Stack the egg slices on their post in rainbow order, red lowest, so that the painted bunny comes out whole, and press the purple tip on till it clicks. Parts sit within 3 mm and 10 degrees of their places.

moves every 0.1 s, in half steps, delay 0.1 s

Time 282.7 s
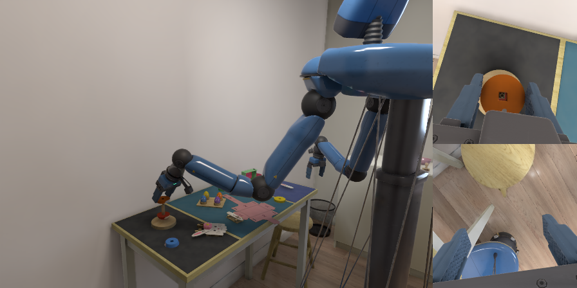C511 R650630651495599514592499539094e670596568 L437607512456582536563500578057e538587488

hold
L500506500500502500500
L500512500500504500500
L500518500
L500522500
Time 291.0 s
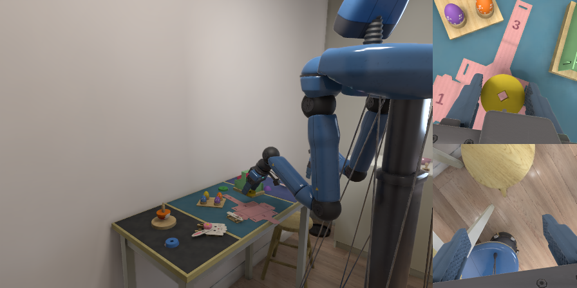C511 R650630651495599514592499539094e670596568 L528616552464586536571500571057e594599475

L401482457500514500500
L403482459500514502500
L403482459500514502500
L403484459498514500500
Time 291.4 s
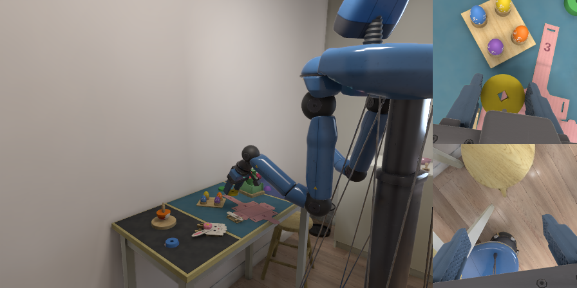C511 R650630651495599514592499539094e670596568 L507612543468586541578500562057e584600486

L403484457498512500500
L403484457500512500500
L403486457500514500500
L403486457498514501500
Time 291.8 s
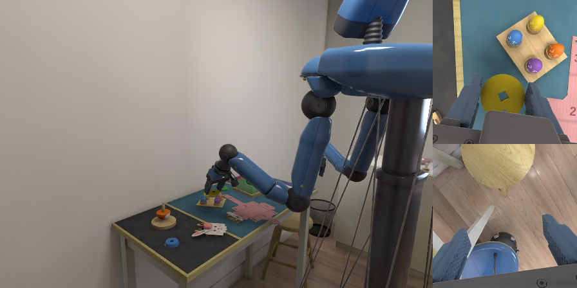C511 R650630651495599514592499539094e670596568 L485608533473586544585499553057e565598490

L403486459500514502500
L403486459500514500500
L403488457500512500500
L403492457500512502500
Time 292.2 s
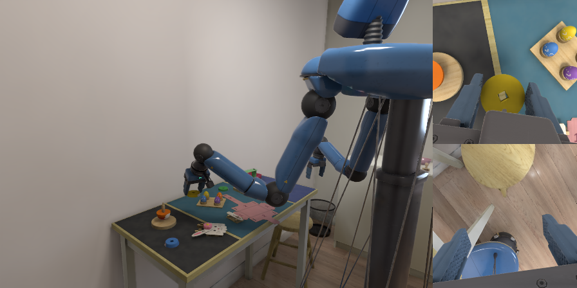C511 R650630651495599514592499539094e670596568 L464605524478586546590499543057e545590489

L405494458500514502500
L414500462498512500500
L428506467498510500500
L452512479500506502500
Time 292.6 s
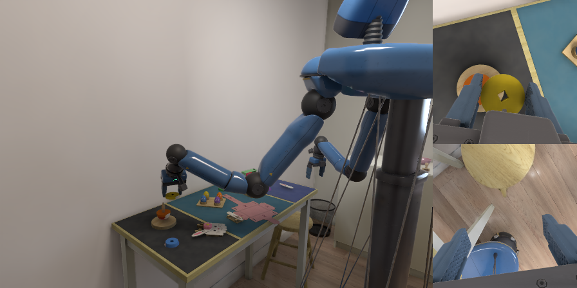C511 R650630651495599514592499539094e670596568 L446605516483586548594499535057e531582487

L476514490500504502500
L491510496
hold
hold
